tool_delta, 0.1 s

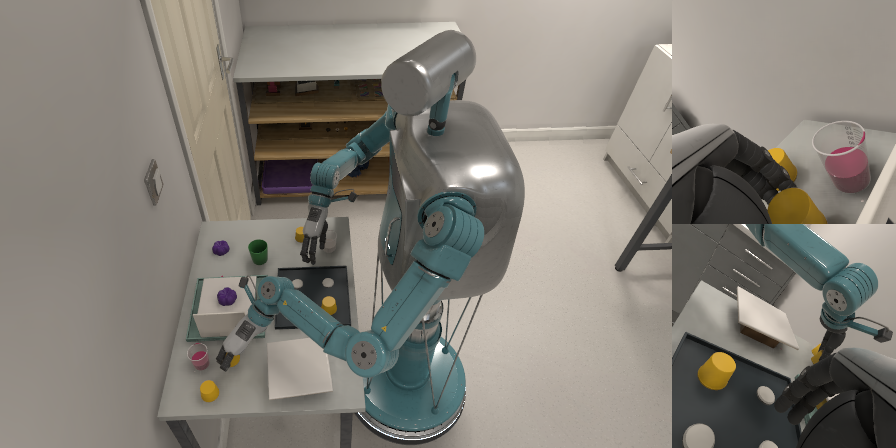R -62 1017 917, 0 99 -17, -40 -16 -90, 57, tips 15 11 125, 22 83 126, 4 83 125. L -274 1074 622, -35 94 6, 44 10 89, 35, tips 15 -21 124, 21 -70 125, 4 -70 125. Base. Camera 1118, 0 70 71, 100 1 0

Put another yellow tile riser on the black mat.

R479469498500492488501t500500500i500500500m500500500 L515495458497501507485t501491499i500506499m500503499 B500500500
